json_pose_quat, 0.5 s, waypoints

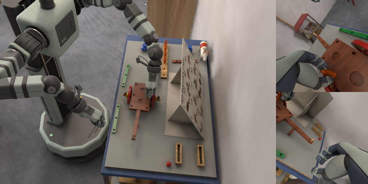R 469 -334 184, 8 0 -100, 99 8 8, 18, tips 13 24 105, 19 55 106, 5 54 106, -9 33 55. L 592 -45 125, 1 2 -100, -26 97 1, 22, tips 12 -22 105, 20 -56 105, 5 -57 106, -8 -34 55. Base. Camera 859 -834 1171, -24 58 -78, 92 40 2
{"right": {"position": [0.469, -0.334, 0.184], "rotation": [0.030, 0.676, 0.736, 0.029], "gripper": 0.018, "thumb": [0.013, 0.024, 0.105], "index": [0.019, 0.055, 0.106], "middle": [0.005, 0.054, 0.106], "ring": [-0.009, 0.033, 0.055]}, "left": {"position": [0.592, -0.045, 0.125], "rotation": [0.007, -0.129, 0.992, 0.007], "gripper": 0.022, "thumb": [0.012, -0.022, 0.105], "index": [0.020, -0.056, 0.105], "middle": [0.005, -0.057, 0.106], "ring": [-0.008, -0.034, 0.055]}, "base": [0.000, 0.000, 0.000]}

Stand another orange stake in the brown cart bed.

{"right": {"position": [0.469, -0.333, 0.184], "rotation": [0.031, 0.673, 0.738, 0.029], "thumb": [0.012, 0.023, 0.105], "middle": [0.004, 0.053, 0.106], "ring": [-0.009, 0.033, 0.056]}, "left": {"position": [0.585, 0.019, 0.169], "rotation": [0.008, -0.209, 0.978, -0.013], "gripper": 0.026, "thumb": [0.012, -0.020, 0.105], "index": [0.020, -0.059, 0.105], "middle": [0.005, -0.059, 0.106], "ring": [-0.008, -0.034, 0.054]}}
